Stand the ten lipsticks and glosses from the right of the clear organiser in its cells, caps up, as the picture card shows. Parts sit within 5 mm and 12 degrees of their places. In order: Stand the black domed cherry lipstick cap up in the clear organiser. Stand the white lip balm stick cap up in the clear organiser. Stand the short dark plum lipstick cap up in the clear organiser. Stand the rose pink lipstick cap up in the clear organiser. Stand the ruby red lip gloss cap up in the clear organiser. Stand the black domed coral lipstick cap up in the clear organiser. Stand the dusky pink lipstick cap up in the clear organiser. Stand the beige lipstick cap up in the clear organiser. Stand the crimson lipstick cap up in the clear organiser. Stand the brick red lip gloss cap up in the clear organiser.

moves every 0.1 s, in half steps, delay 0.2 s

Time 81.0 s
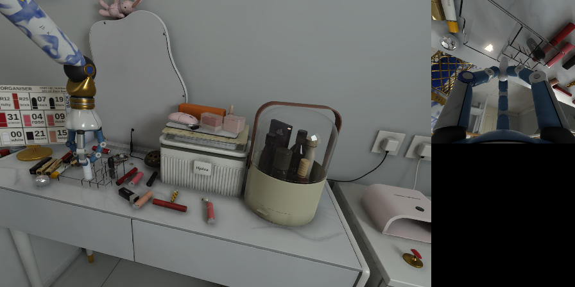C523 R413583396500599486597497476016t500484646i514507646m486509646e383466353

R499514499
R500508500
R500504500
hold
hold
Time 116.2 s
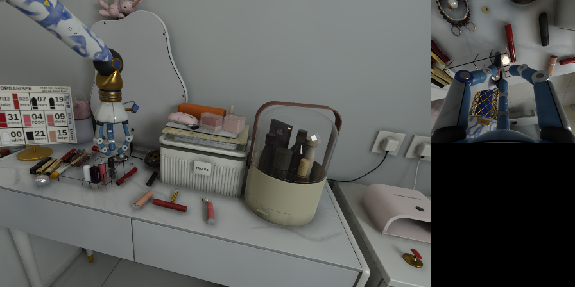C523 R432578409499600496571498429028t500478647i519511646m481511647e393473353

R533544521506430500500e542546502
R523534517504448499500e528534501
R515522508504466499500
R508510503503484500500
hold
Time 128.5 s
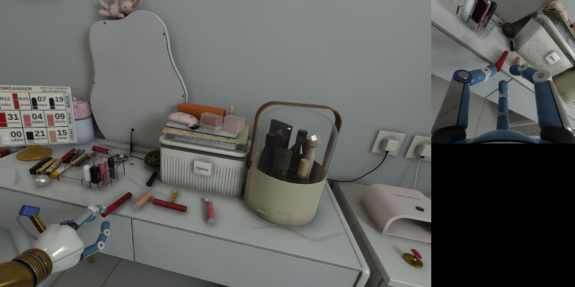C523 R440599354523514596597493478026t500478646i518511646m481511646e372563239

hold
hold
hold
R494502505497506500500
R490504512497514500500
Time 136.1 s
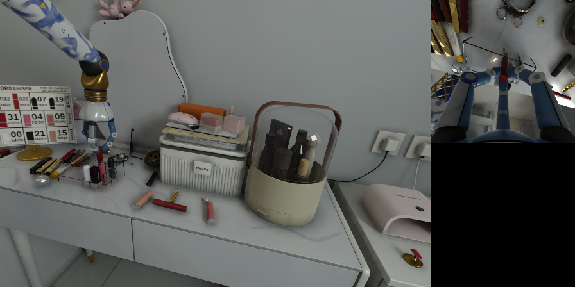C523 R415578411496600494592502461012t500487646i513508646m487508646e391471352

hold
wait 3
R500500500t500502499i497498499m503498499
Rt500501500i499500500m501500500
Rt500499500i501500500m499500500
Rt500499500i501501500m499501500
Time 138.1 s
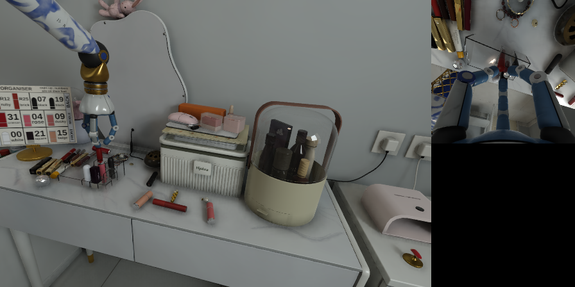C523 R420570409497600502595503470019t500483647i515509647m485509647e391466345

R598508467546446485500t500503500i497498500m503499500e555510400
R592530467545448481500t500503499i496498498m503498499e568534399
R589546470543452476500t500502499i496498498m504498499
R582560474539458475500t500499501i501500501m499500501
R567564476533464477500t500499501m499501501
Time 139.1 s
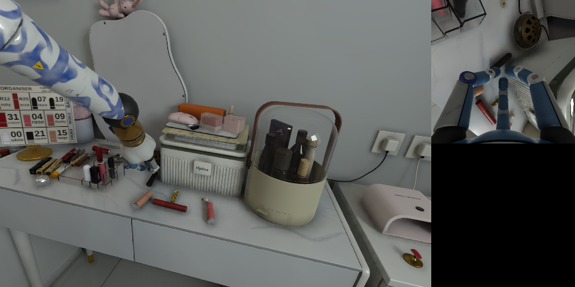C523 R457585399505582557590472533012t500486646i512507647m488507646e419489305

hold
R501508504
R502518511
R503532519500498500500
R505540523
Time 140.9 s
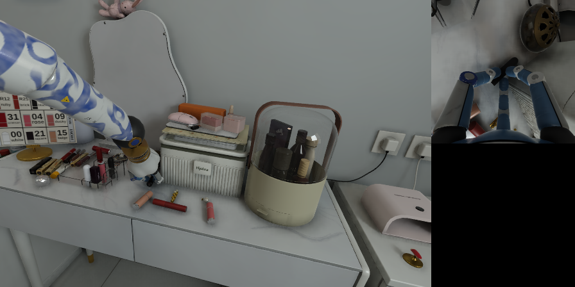C523 R458597404505582558590471533012t500486646i512507647m488509647e423498311

R496502463
R496500460m498495500
R497502467t500501499m498495500
R498502477
Rt500502499
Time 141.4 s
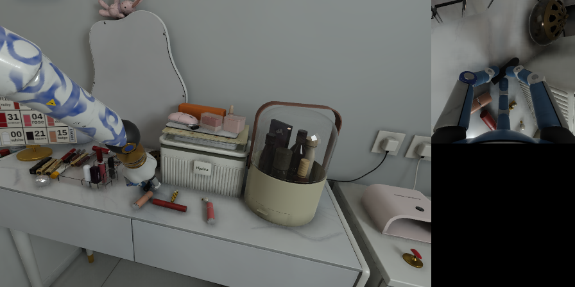C523 R458597395505582558590471533014t500483648i512507647m487508647e422497303

R499502496t500500499i502502500m496497500
Rt500498499i504503500m494498500
Rt500497499m493498500
hold
Rm496499500
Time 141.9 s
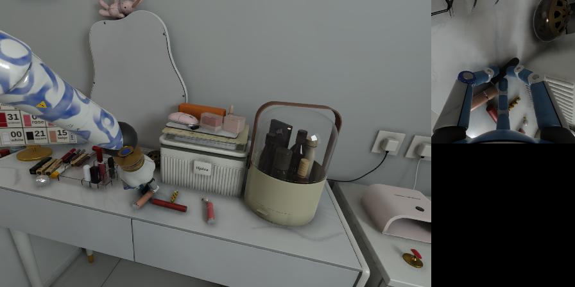C523 R458598393505582558590471533020t500482647i515509647m484507647e422497302

R500492500m498500500
R500484500499500499500
R500474500497498497500t500501500m502502500
R499466501492494497500m504503500
R497468506480486494500
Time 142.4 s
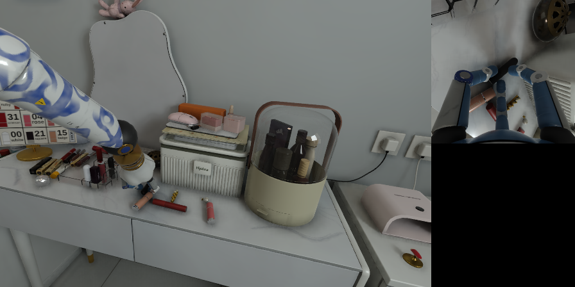C523 R457595393505582557590471534024t500480646i516510647m480507647e421494303

R495474510469478487500
R495482513455470484500e478460588
R497486514447462484500t500497500i502501500m498501500
R495488515445460485500t500491500i507504500m493504500
R495488515449464489500i507504500
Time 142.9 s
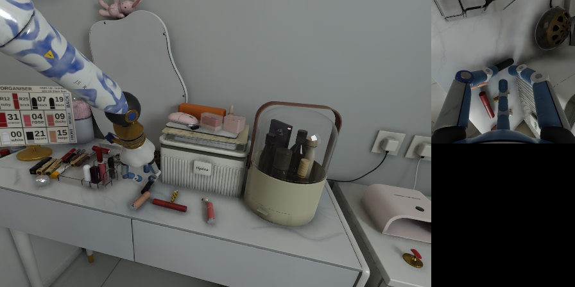C523 R456589395505594533577475559021t500481646i516510647m484510647e416484321

R497492511461472496500m494503500
R497498506475482499500
R499498501487492498500
hold
hold
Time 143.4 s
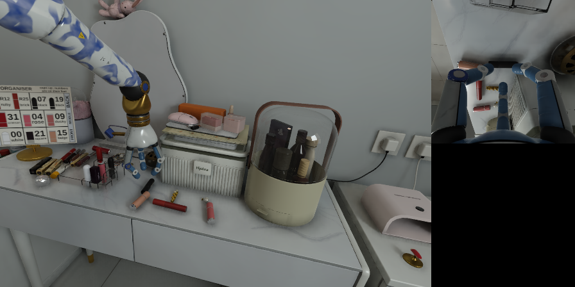C523 R455587397506600501557496582038t500473646i523514647m476513647e413485336

hold
R500508500
R500516500500502500500
R503526500497506500500
R503534500497506500500
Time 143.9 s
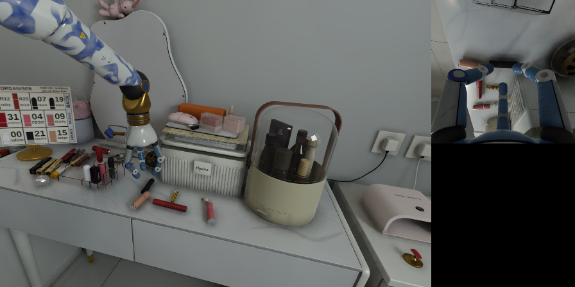C523 R455588397507600500557496582038t500472646i523514647m476514647e413486337

R503538500500506500500
R501536499
R500528500
R499524499
R499518499
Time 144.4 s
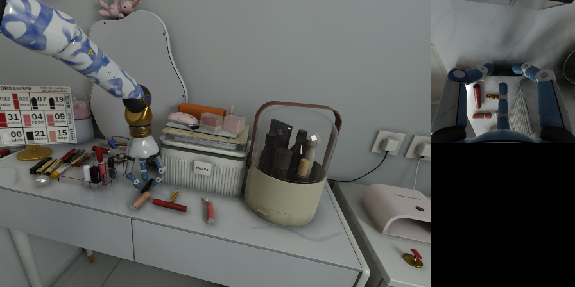C523 R456597397507600499561497579038t500472646i523514647m476514647e415491340

R500510500
hold
Ri502501501
hold
hold
R500506497t500500501
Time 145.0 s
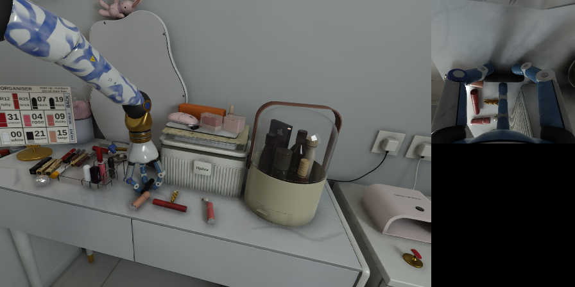C523 R456600397506600499561497579038t500473646i523514646m476513647e415492340

R500504497
R501502499i503501502
R501500499t500502501i500499501m503498500
Rt500505500i497498501m505497500
Rt500506500i496497500
Rt500507500i495497500m505497500
Rt500506500i495497500m505497500
Rt500506500i495497500m505497500
Rt500501499i495497499m501500499
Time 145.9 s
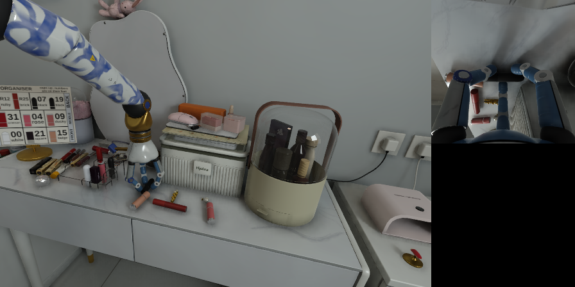C523 R456599397507600499561497579026t500480647i520511647m482510647e415492340

Ri494497499
Rt500500499
Ri495498500
Ri495498500
Ri495498500m501499500
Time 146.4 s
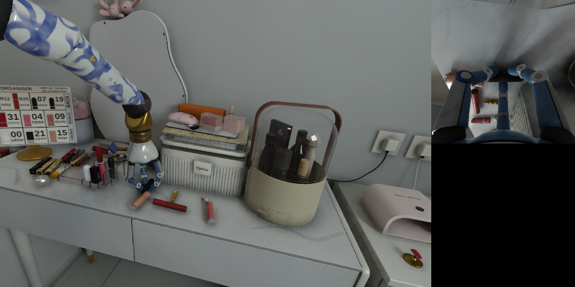C523 R456600397507600499561497579023t500481647i516509647m481511647e415492340

Ri494497500
Rt500502499i496498498m504498498
Rt500505498i493496496m509496496
Rt500506498i493496495m509496496
Ri493497496
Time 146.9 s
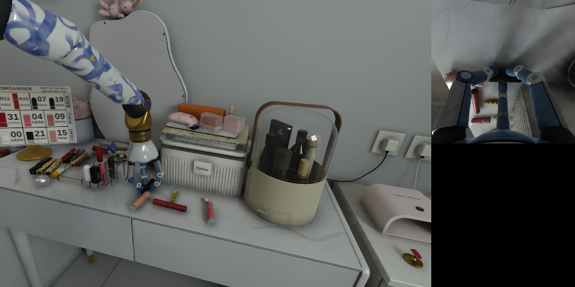C523 R456600397507600499561497579019t500482646i512506647m480510647e415492340

hold
R500498500
R500492500t500502499
R500484500500502500500i495500498
R497474500500508500500
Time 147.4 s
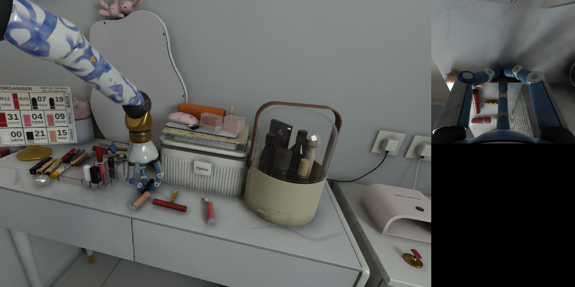C523 R456599396507600499561497579016t500485646i511504645m481511647e415492340

R494468497500516500500
R489472491503536500500
R481482485504556502500e489476491
R475492482504570504500
R474500481504580504500
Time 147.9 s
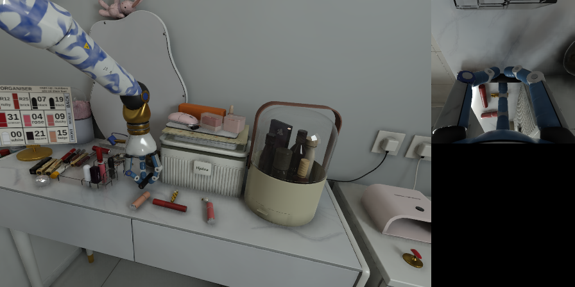C523 R454593395506600499576496564016t500485646i511504645m481511647e412485339

R473502479503582503500m508495497
R473500479501584501500
R473500479501586501500
R473500479503586503500
R474500478501584504500e483480502
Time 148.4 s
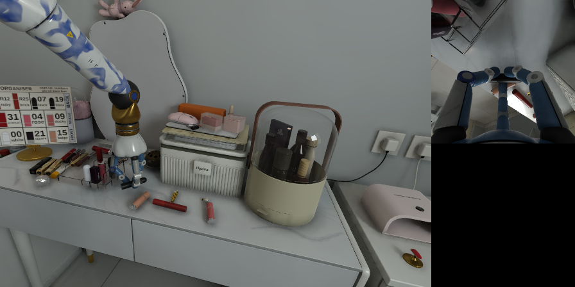C523 R446593390503600499600497492016t500485646i511504645m481510647e406478341

R473500479500582503500i495501498m509496496e481482503
R473500479500584503500
R473498479498584504500
R473500479497584503500
R471502480497584503500
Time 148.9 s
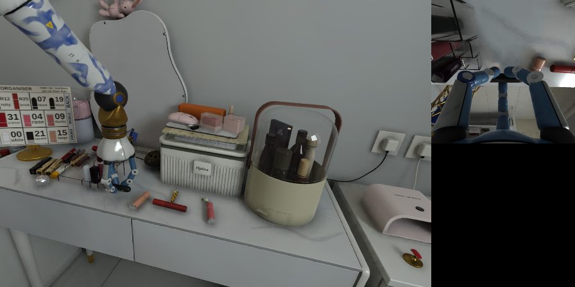C523 R439593384499600500563501422016t500485646i511504645m481511647e400472342

R473500479497584503500
R473500479496584504500
R474500481496578504500e484488506
R475500482496572504500e487490504
R482500487494554503500e487492507
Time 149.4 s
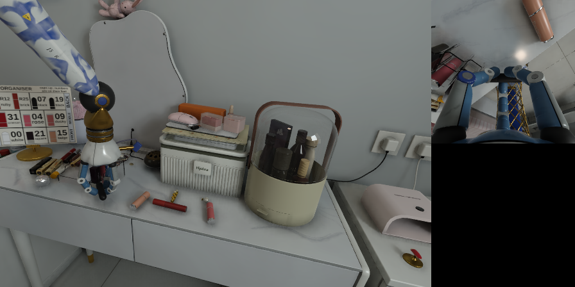C523 R430593378495600500479499402016t500485645i511504645m481511647e393468345

R489500491496534501500e491496505
R496500496499516501500e494498503
hold
R500500500500500500500
hold
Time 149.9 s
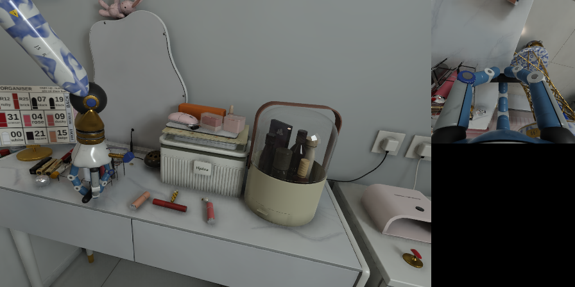C523 R427593375493600499451496413016t500485645i511504645m481511647e391467346

Rm508495496
R500504500
R500508500500498500500
R501514499i495501499
R503518497500496500500
R503518500
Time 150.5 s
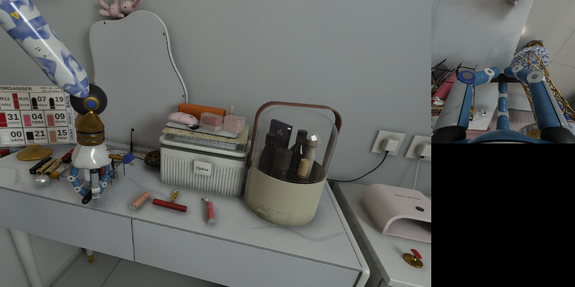C523 R427595375493600499452496412016t500485645i511504645m481510647e392468347

R500516500
R500512500
Ri496501498m507497497
R500502500t500501499i499500499m502499499
Rt500499500i501500500m499500500
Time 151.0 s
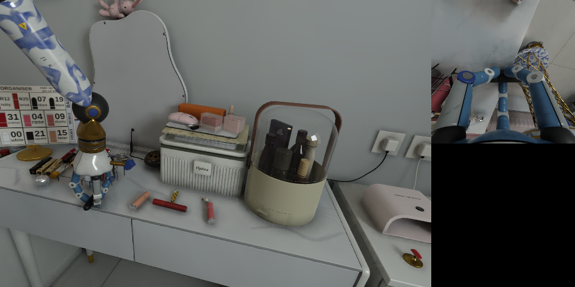C523 R428599375493600499453496412016t500485645i511504646m481510647e394470348

Rt500498500i501501500m499500500
Rt500497500i502501500m499501499
Rt500497500i502502500m498501500
Rt500494501i507505501m495503500
Rt500491501i511508501m493504500
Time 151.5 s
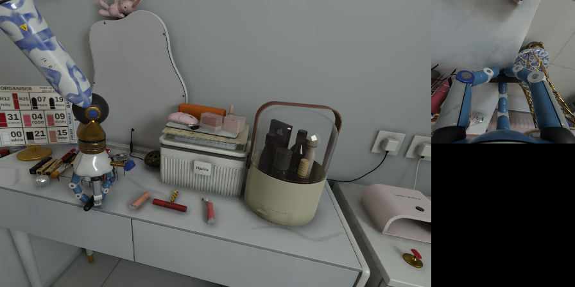C523 R428599375493600499453496412021t500482645i513505645m479512646e394470348

Rt500491501i510508501m496503500
Rm499501500
Rm501500500
hold
hold
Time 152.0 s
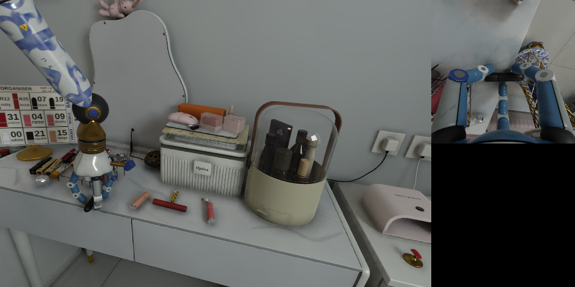C523 R428599375493600499453496412041t500472647i524514647m474515647e394470348

R500492500
R500482500
R500472497504496499500
R500466494513492499500
R496472487528484498500
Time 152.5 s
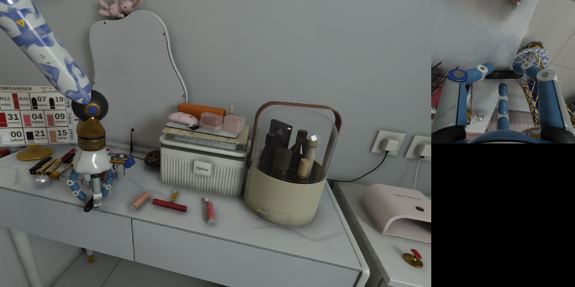C523 R428595375493600502455499411041t500472647i524514647m475515647e392468346

R498484480543474496500
R495494474554466494500e544496359
R495500472560464488500t500502500i498499500m502499500e555520330
R497504470563466483500t500505500i496498500m504498500e556552301
R497506473565466479500e548592281
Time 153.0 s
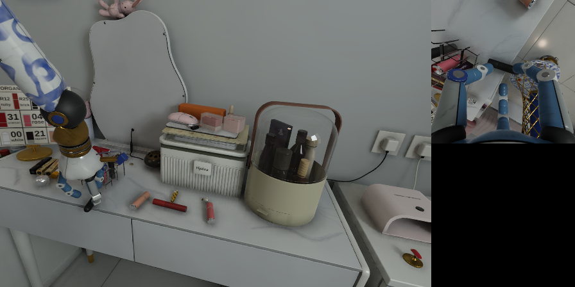C523 R427592370495590543483541411039t500473647i524514647m475514647e400465315

R498510474566468474500t500504500i496498500m504497500
R500514473568472470500t500502499i497498499m503498499
R500518473569476463500t500505498i493496497m507496497
R498524474568480462500t500499500i500499500m501500500
R498528477565484462500t500502500i497498499m503498499
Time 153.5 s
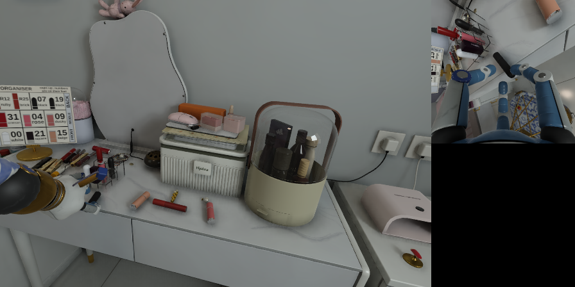C523 R427595363497551586523584451025t500479645i517510645m482510645e405504258

R497530479560488461500t500503499i496498499m504498499
R496524484547494468500
R499514490531498480500t500498501i503502502m498501502
R500508494516498491500m496502502
hold
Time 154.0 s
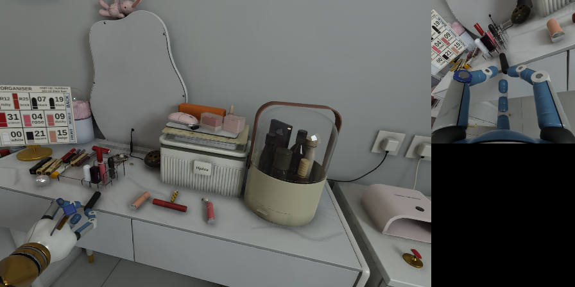C523 R426600359499513599549586489019t500481645i514508645m485509645e388547242

hold
R501502504500498500500i501500500
R502504509500496500500
R504504516
R502504520500496503500
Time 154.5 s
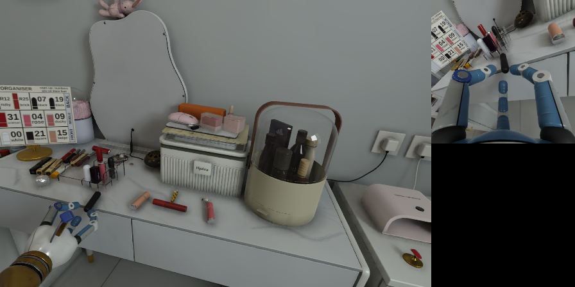C523 R427601360497510599550586493028t500478647i519511647m481511646e389549243

R502504520
R502504520
R501502516
R500500508t500503500i497499500m502499500
Rt500505500i495497500m504498500
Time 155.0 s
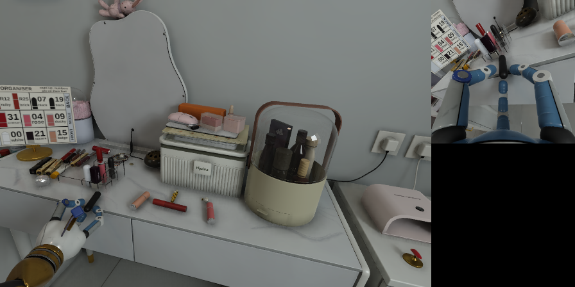C523 R427602365495510599549587494028t500478647i519511647m481511646e392551246

Rt500505500
Rt500505500i495497500m504498500
Rt500505500i495497500m504498500
Rt500505500i495497500m504498500
Rt500501500i499499500m504497500
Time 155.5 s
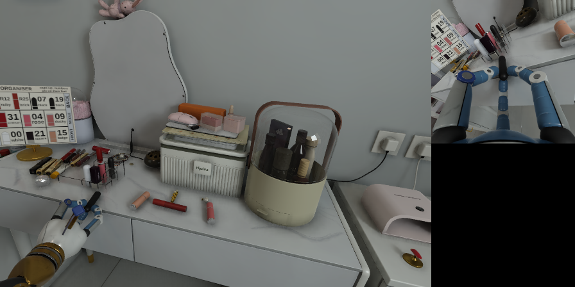C523 R427602365495510599550587493016t500484647i514508647m485509647e393551246

Rt500502499i496498498m502498499
R500500503t500505497i492496495m506496496
Ri493496496m504498497
R500498500t500504498i495497497
R499494499499500499500i496497498
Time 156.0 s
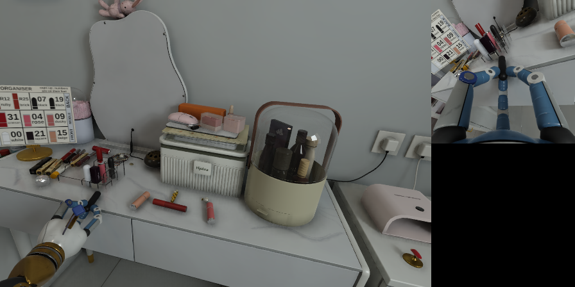C523 R427602365495510599550587493013t500485647i512507647m487507646e393551246

R500486497493500498500
R500470497486500499500
R500456500479500501500
R500440508469500502500
R499426517456500502500
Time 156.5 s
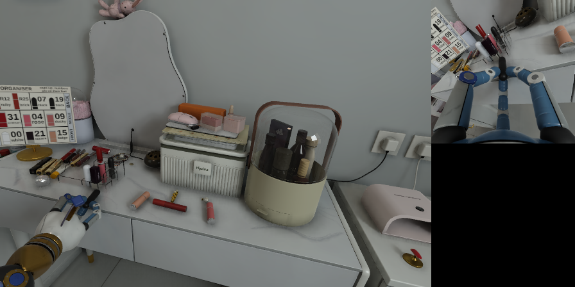C523 R427594365495524597550585482013t500485647i512507647m487508646e395539245

R498418524446500503500
R497412530439502505500e518258617
R499416537438504503500t500504498i494496497m505497498e485266658
R498424542438504503500t500505498e451288698
R503442557438504503500e437338718
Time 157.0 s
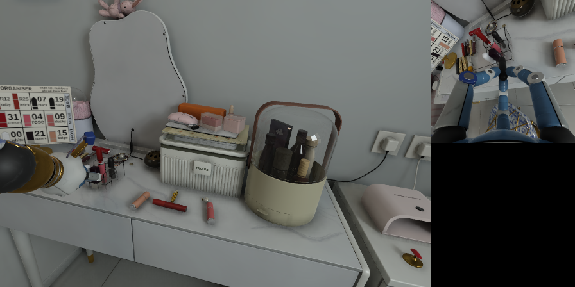C523 R426575372495566575547568443013t500485647i512507647m487508646e400480270

R508458574439504502500e444404707
R514472585442506499500e469462673
R516484591442506499500e500504647
R519494594443506498500e521534641
R519500594442506496500e527556644
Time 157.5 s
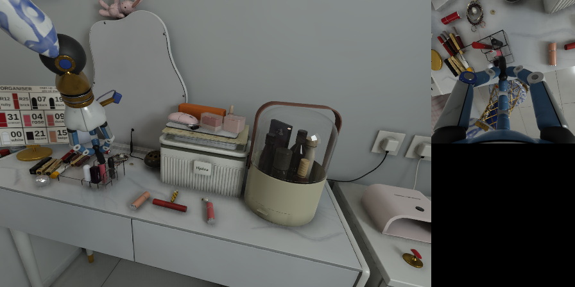C523 R427565392495596528543528414013t500485647i512507647m487508646e390458321

R515502581449506495500
R510504556465504494500
R507504529479502495500
Ri495497498
R503502500497500500500t500503499m504498498
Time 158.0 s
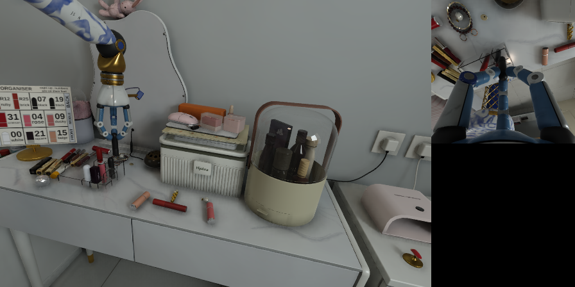C523 R430565409498600490539492408013t500485647i512507647m487508646e394471349

hold
R500502500
Rt500504498
hold
hold
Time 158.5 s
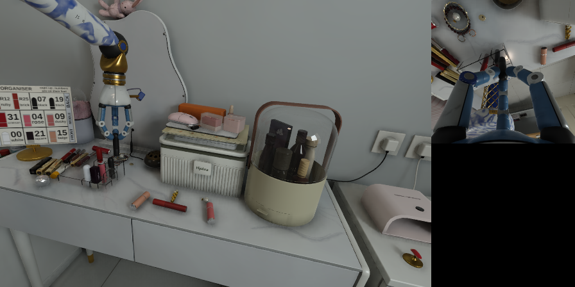C523 R430565409498599490539491408013t500485647i512507647m487508646e394472350

R500500497
R500500497501498499500
R500502497503494497500
R497506497504494499500
R499514499504496499500
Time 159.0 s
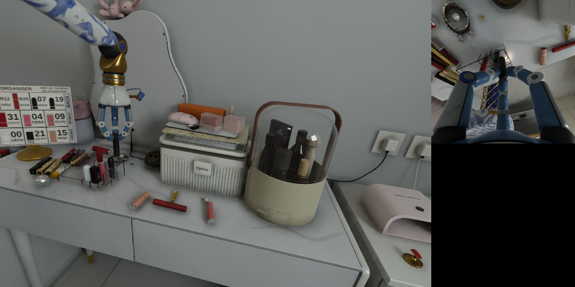C523 R430566409500600491541492409013t500485647i512507647m487508646e394471350

R500520497
R501520499
R500516500
hold
hold
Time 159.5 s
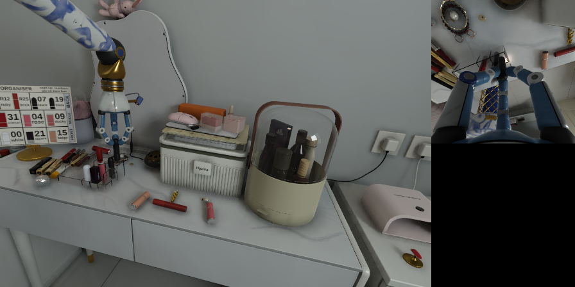C523 R430570409500600493542493410013t500485647i512507647m487508646e395472350

R500502500
R500508500
R497514500499500499500
R497522500
R500530500
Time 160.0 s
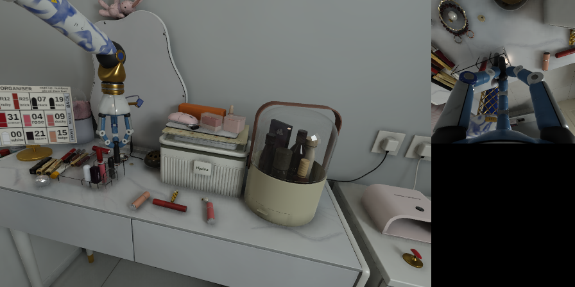C523 R430573409501600492542493410013t500485647i512507647m487508646e395473350

R501538499
R500538497
R500534497501498501500
R499528493503500503500
R502520490504500502500
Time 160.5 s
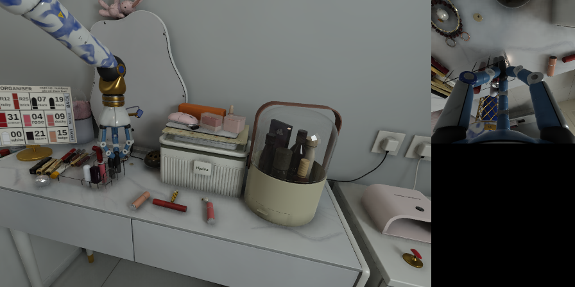C523 R430583408500600492543493410013t500485647i512507647m487508646e397476353

R500512492504500502500e512502486
R500508494504500502500
hold
hold
Ri495496497m504497498
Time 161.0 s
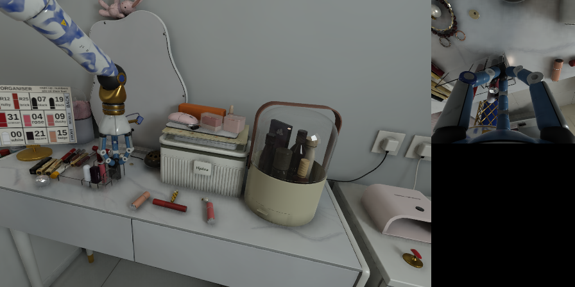C523 R430585407499600495543496410013t500485647i512507647m487508646e400477350

Rt500505498
Rt500504498i496497497
Rt500501499i498499499m501499499
Rt500499500i500501500m500501500
Rt500499500i501501500m499501500
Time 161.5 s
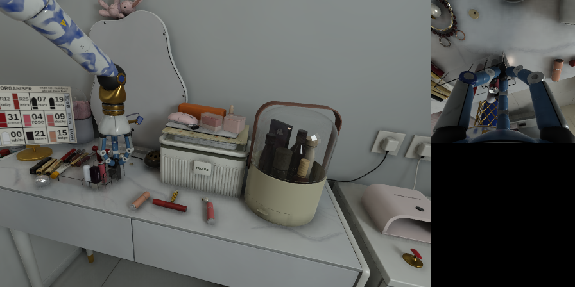C523 R430585407499600495543496410014t500485647i513507647m486508646e400477350

Rt500498500i502501500m498501500
Rt500498500i502501500m498501500
Rt500498500m498501500
Rt500498500i502501500m500501500
Rt500498500
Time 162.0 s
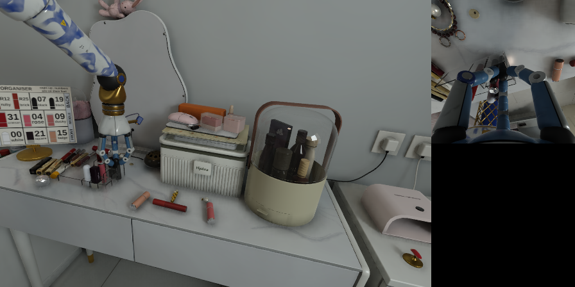C523 R430586407499600495543496410019t500483646i515508647m484509646e400477350

R500494500m501500500
R501486499t500498501
R505470490506502500500i501501500m500499500
R511454476514506501500t500501500
R520444448530514503500t500501500
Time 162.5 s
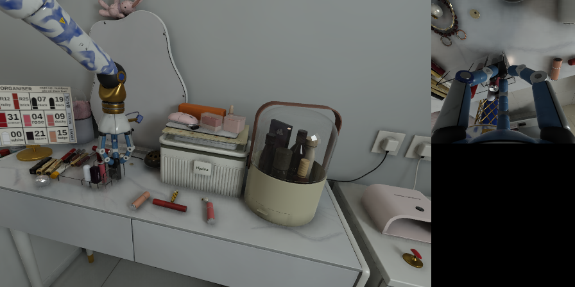C523 R431581405499600499542499409021t500481647i516509647m485509646e399475348

R533442426542522505500t500504500i497499500m502499500
R547448416548524508500t500503499i497498499m503499499
R560460415551522511500t500505498i494496498m506497498e517492353
R578478422548520510500t500501500i500499500m500499500e535524361
R595490429542518510500t500503499i497498499m503498499e549552379
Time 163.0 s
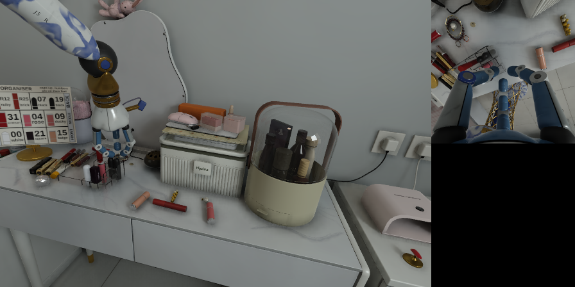C523 R441568388497594535525534409014t500485646i514508646m487508646e398463317

R602498436538516511500t500499501i501501501m499501501e552570392
R603504438538514511500t500502499i497499499m503499499
R603516449534512510500t500499501i501501501m499501501
R598530467524510508500
R589548494515506505500m498501501
